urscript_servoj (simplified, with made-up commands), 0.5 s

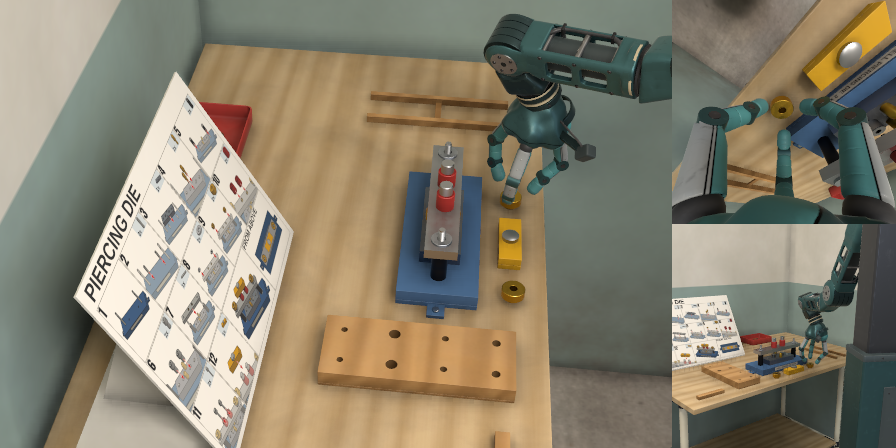R joints -7 25 58 -19 -106 -41, 490 29 842, 13 12 -98, 68 71 18, 43, tips 0 -30 153, 26 15 152, -26 15 153. Torso joints 806. Base. Camera -71 1180 1849, 46 -60 -66, -79 -62 0
servoj([-0.1182, 0.4387, 1.0178, -0.3395, -1.8550, -0.7166])
rq_move(180)
set_thumb([0.000, -0.030, 0.153])
set_index([0.026, 0.015, 0.152])
set_middle([-0.026, 0.015, 0.153])
set_torso([0.806])
set_base([0.000, 0.000, 0.0000])

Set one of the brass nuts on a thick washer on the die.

servoj([-0.1188, 0.4658, 0.8913, -0.3315, -1.7595, -0.6809])
set_index([0.026, 0.016, 0.152])
set_base([0.000, 0.000, 0.0005])
